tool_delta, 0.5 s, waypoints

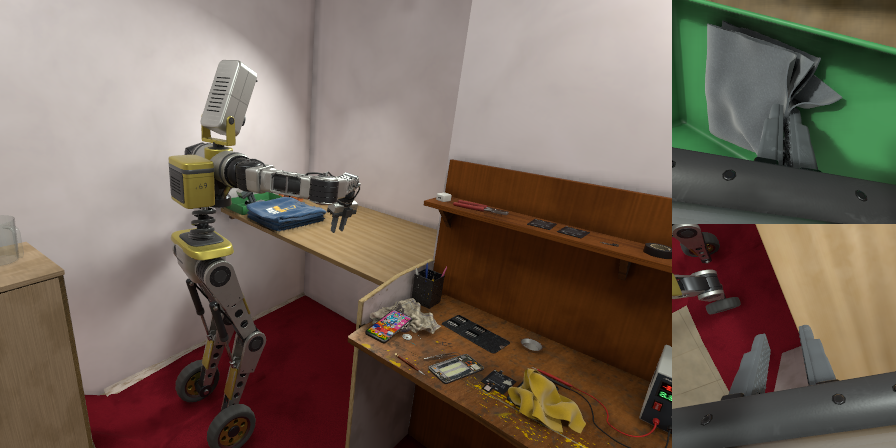R 38 523 1495, -15 97 21, 81 0 59, 30. L -428 638 2168, 31 89 32, -63 45 -64, 4. Base. Camera 1492, 2 32 95, 100 -6 0

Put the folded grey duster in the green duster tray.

R500500500 L497512497501499500496 B500500500
